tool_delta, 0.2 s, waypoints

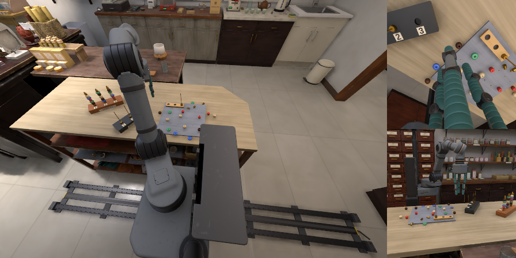R -269 500 607, 0 100 1, 17 -1 99, 40. Camera 661, 0 81 59, 100 0 0

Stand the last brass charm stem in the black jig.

R456526501500500503500
